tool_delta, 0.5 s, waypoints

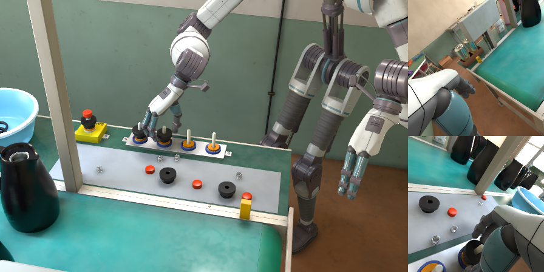R -111 933 1282, 1 100 -1, -87 0 -50, 59, tips 21 18 153, 34 98 155, 9 98 154. L 394 741 860, 0 100 0, 51 0 86, 119, tips 21 14 152, 30 -130 154, 6 -130 154. Base. Camera 992, 2 59 80, 100 -3 0

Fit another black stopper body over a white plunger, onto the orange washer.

R510503471500500500499t500500500i500500500m500500500 L500500500m500500500 B500500500
